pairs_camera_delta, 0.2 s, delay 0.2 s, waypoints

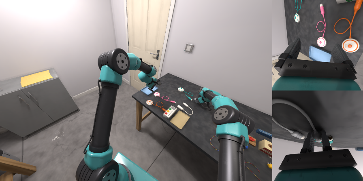R 634 105 930, -2 31 95, -93 34 -13, 24. L 194 -32 858, 67 47 58, -59 81 4, 94. Camera 710, 0 -76 -65

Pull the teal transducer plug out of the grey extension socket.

R: position x=+0 y=+0 z=+0 rotation rx=+0.1 ry=+0.0 rz=+0.1 grip=+13 | L: position x=-119 y=-12 z=-17 rotation rx=+2.7 ry=-5.8 rz=+0.8
